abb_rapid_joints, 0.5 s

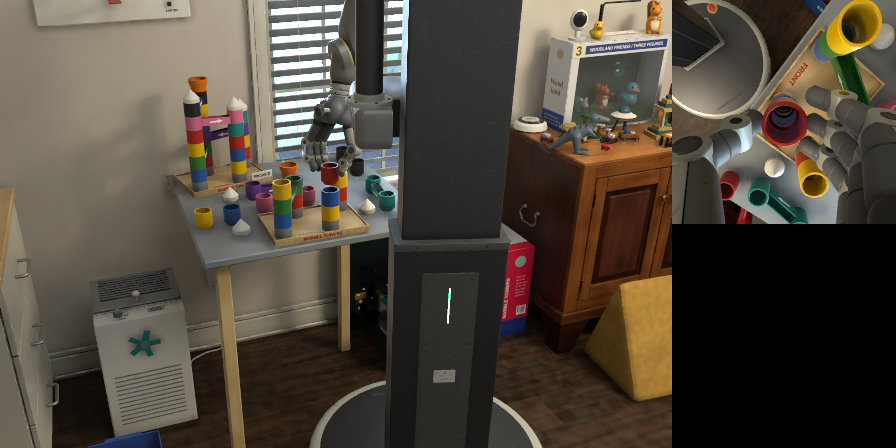R joints -10 40 20 133 -1 18 -35, 320 227 910, -22 16 -96, 59 81 0, 43, tips 0 -33 176, 30 29 178, 0 33 179, -30 29 178. Torso joints 893. Base. Camera -1356 247 1526, 91 -2 -42, -2 -100 -1
MoveAbsJ [-10.2,40.3,20.4,133.3,-0.8,17.8,-35.0], vmax, fine, tool0;
g_MoveTo 42.6;
Set_thumb [0.0,-33.4,176.1];
Set_index [30.3,29.5,177.6];
Set_middle [0.0,32.5,178.7];
Set_ring [-30.3,29.3,177.6];
Set_torso [892.8];
Set_base [0.0,0.0,0.0];

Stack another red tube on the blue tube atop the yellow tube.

MoveAbsJ [-10.7,43.3,19.5,132.4,-0.9,15.5,-34.7], vmax, fine, tool0;
g_MoveTo 27.1;
Set_thumb [0.0,-31.2,176.0];
Set_index [30.3,29.8,177.7];
Set_middle [0.0,28.5,178.0];
Set_ring [-30.3,29.7,177.7];
